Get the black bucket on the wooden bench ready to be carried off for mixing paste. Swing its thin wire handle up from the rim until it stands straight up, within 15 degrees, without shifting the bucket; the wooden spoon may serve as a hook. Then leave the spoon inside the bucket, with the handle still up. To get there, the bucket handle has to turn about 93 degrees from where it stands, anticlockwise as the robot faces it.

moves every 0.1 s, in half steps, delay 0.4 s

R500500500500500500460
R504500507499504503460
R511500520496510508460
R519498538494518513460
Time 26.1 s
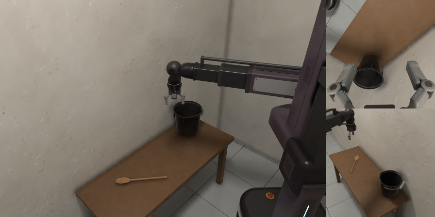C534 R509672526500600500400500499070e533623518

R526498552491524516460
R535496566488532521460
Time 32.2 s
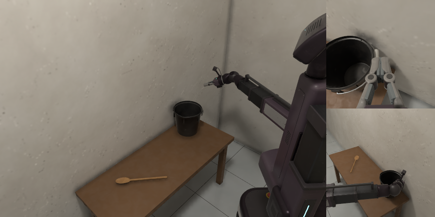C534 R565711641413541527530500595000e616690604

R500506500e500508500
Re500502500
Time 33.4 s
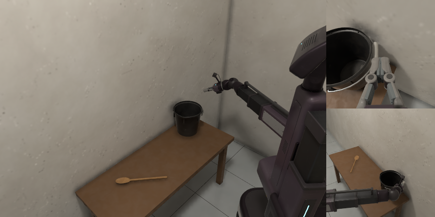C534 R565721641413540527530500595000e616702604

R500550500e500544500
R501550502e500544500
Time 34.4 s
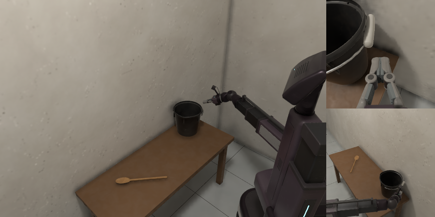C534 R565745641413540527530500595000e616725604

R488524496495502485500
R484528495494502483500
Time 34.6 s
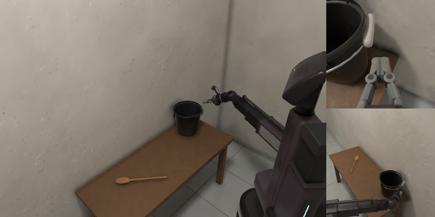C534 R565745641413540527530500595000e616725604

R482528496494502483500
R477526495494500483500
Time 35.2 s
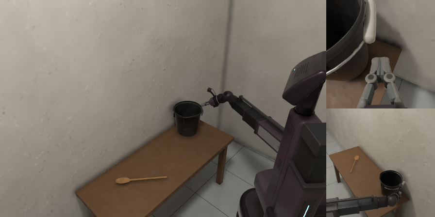C534 R561751639419553527532500595000e611725604

R479496505501500502500
R485488505503500508500
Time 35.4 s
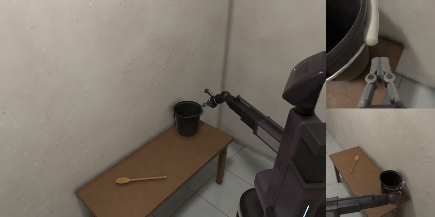C534 R558753639422557526532500595000e607725604

R489480504506500513500
R493476504513496515500
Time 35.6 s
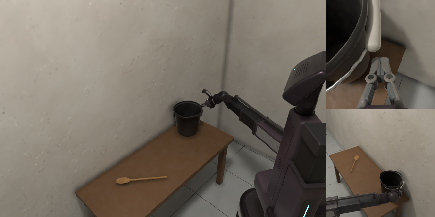C534 R555754640423559525531500595000e604725605

R499474503519494513500
R501472502523492511500
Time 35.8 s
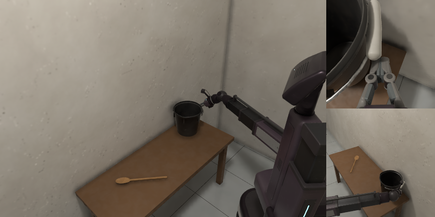C534 R553753640422557526531500595000e602725605

R498470501529488511500
R497466499535488511500
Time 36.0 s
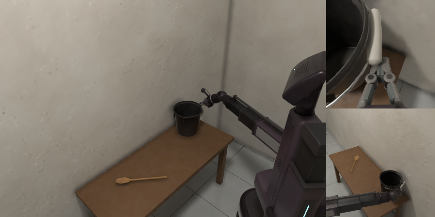C534 R552751641419553527531499595000e602725605

R497462497542490511500
R496458493546492510500
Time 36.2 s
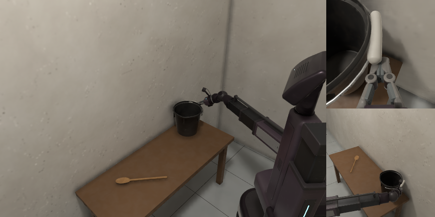C534 R552749641417548528529494595000e603725605

R494458489547494509500
R495456485549496509500
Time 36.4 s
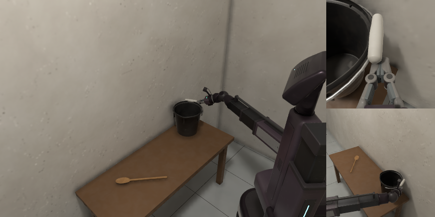C534 R551745641413540530525482595000e604725604

R494456483551500506500
R493460479552502504500
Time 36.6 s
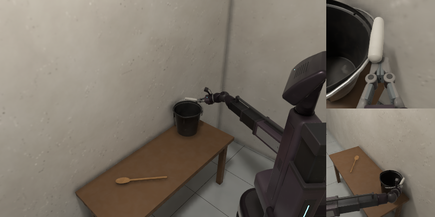C534 R551741641411531533522468592000e605725603

R492462475551504502500
R490462472551506500500
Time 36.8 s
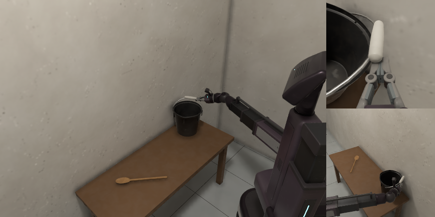C534 R550736639409522536522452585000e606725600

R490466470550506498500
R489470468547508495500
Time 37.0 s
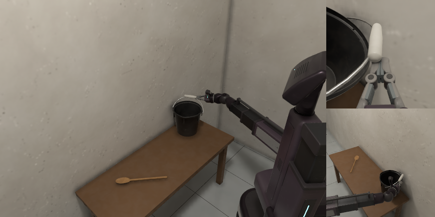C534 R550732637409513540523437574000e605725596

R489476468544508494500
R492480469539508491500
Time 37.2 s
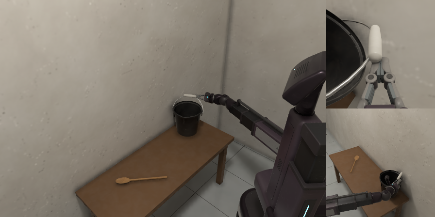C534 R549728634410505543525424561000e605725592

R491484473535508490500
R491488473531506492500
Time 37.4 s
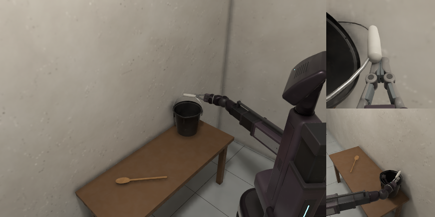C534 R548725632411500545525416549000e604725588

R492490475527504491500
R492492477525504492500
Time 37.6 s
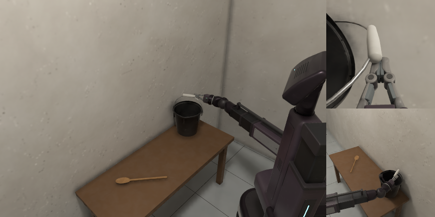C534 R547722627412493548523407530000e602725583

R494494481520504491500
R495496485516504492500
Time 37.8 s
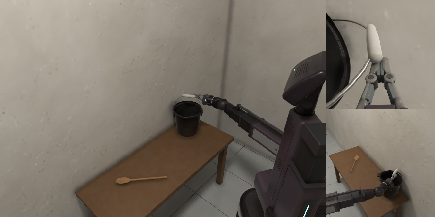C534 R546720625414490550521404517000e601725580

R496498487513502494500
R497498492508500497500
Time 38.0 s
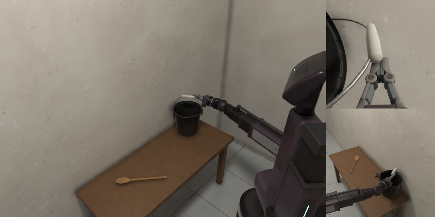C534 R545719622414488550518402507000e600725577

R499498498504500499500
hold
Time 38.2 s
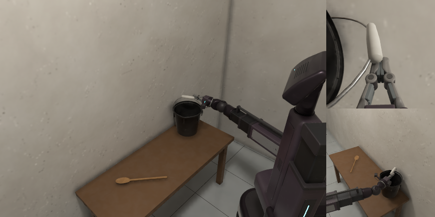C534 R544719620415487550515401500000e600725575

hold
R516500499
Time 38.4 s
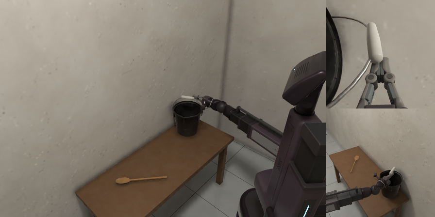C534 R544719619415487550512401496000e599725573

R534500495
R545500483
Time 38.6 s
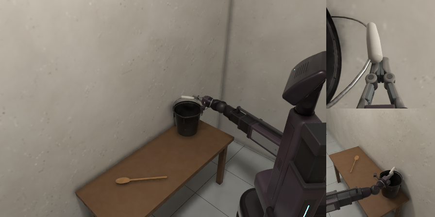C534 R544719619415487550512401495000e599725573

R548498467500496500500
R540496442504490501500
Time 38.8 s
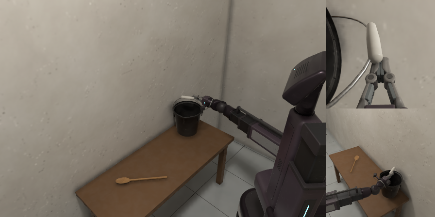C534 R544719619415487550512401495000e599725573

R526498420509486497500
R500508399515480489500
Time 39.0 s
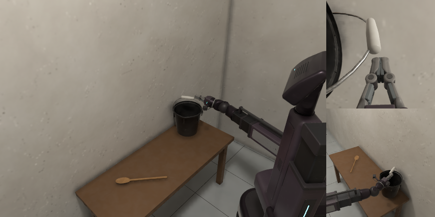C534 R549719618415487550512401495000e602725572

R477518388519476481530
R453530387523472473500
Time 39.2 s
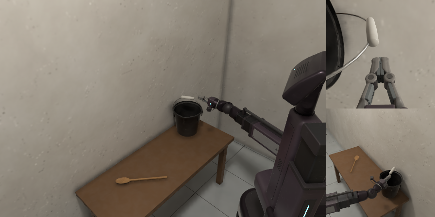C534 R554718613413486548513401494000e607725569

R436542391526470466500
R425552397530468463500
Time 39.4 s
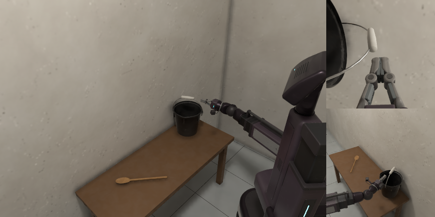C534 R556719603410486542511401491000e612725563

R422556400531466460500
R421560402531466460500
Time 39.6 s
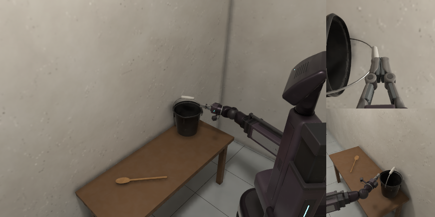C534 R552721590406491533504401484003e612725555

R421564404533466459500
R423566403535464459500
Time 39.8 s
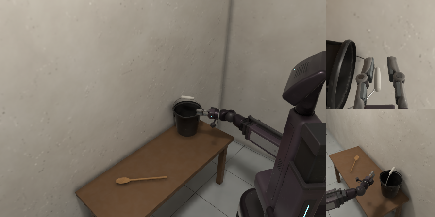C534 R547724582403498524496403476020e609725549

R424566405537462460500
R424566405539460459500
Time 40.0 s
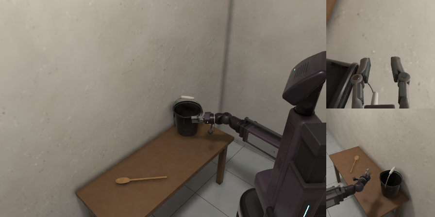C534 R536732568401513510484409461030e602725545

R426568407539460459500
R429566410539460459500
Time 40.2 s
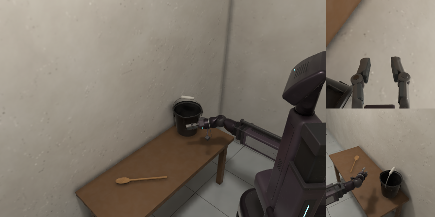C534 R528738557404527501477418447030e595725541

R433560415538460462500
R436556422536462463500
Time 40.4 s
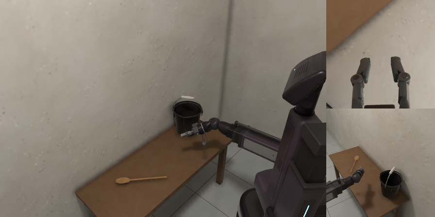C534 R519745547409541492474430433030e586725536

R440550429536464463500
R442544435535466465500
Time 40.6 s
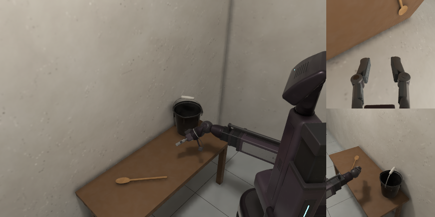C534 R512752536418556487476445420030e575725531

R446538440533470468500
R454530450528476471500
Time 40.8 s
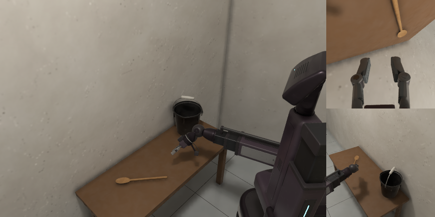C534 R505759527429569484482461410030e564725525

R463522460523480475500
R473514471517486482500
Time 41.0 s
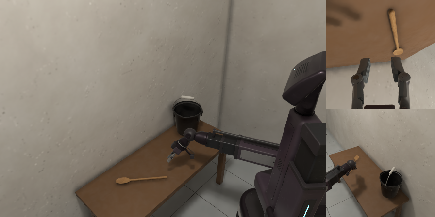C534 R498764520441580486490475404030e553725519

R481508481511490490500
R491504492
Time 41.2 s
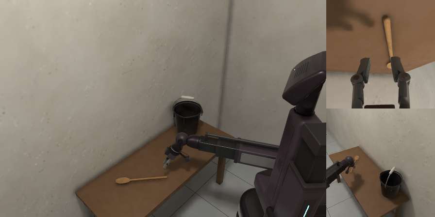C534 R494767515450586489496486401030e542725512

R497502497501498497500
hold
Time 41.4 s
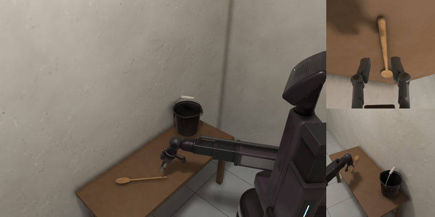C534 R489770509461592495504496400030e533725507

R500498500
R501500502
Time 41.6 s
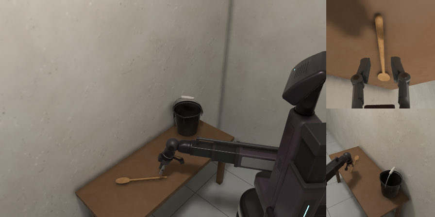C534 R487771508464593497507500400030e529725504

R501510502e502510499
R500526500e502526499
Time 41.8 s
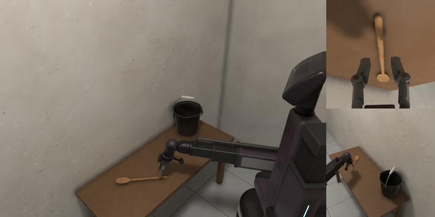C534 R487771508465593497507500400030e529725503

R500542500e499538498
R500546500e499544498
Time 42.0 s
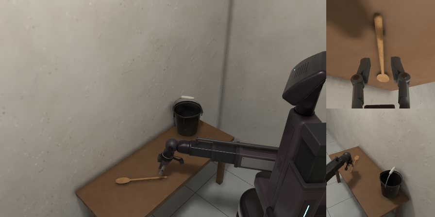C534 R487771508465593497507500400030e528725503

R500544500e502544499
R500532500e502532499
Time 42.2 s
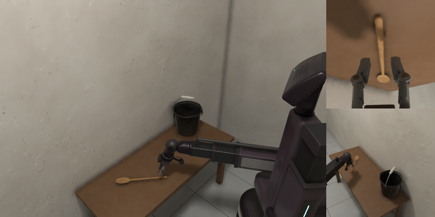C534 R487772508465593497507500400030e528726503

R500514500e500514500
hold
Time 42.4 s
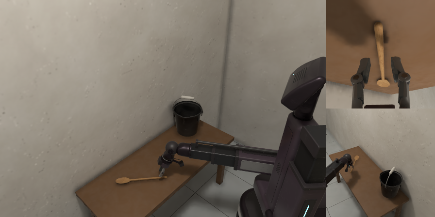C534 R487777508465594497507500400030e528730503

hold
hold
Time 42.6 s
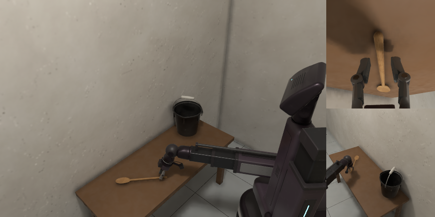C534 R487782508465593497507500400030e528735503

hold
R500502500
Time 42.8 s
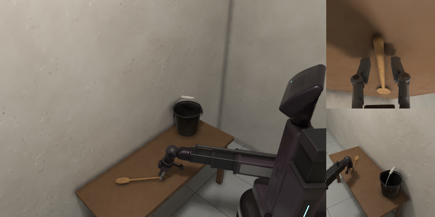C534 R487783508464593497507500400030e529737503

R500504500
R500506500
R500506500
R500508500
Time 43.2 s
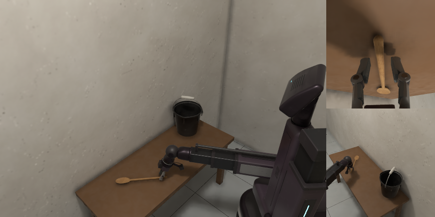C534 R487783508465593497507500400030e529737503

R500508500
R500508500
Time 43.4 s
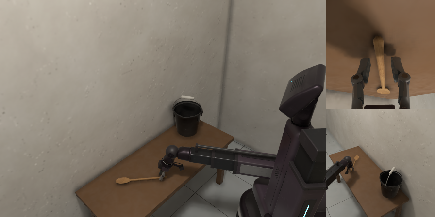C534 R487783508465593497507500400030e529737503

R500508500
R500510500
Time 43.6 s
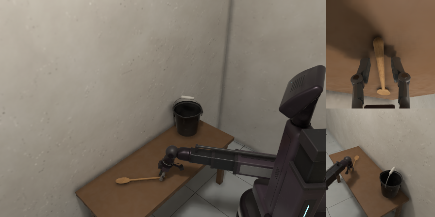C534 R487784508465593497507500400030e529738503

R500510500
R500500500e500496500
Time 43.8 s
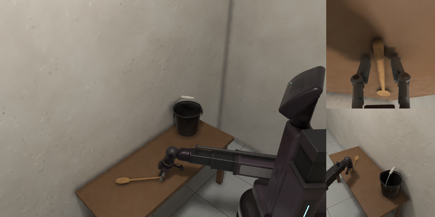C534 R487785508465593497507500400030e529739503

R498504501500500500500e500500500
hold
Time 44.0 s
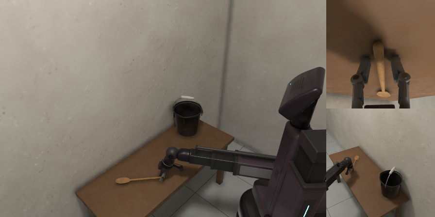C534 R487786508464593497507500400030e529740503

hold
hold
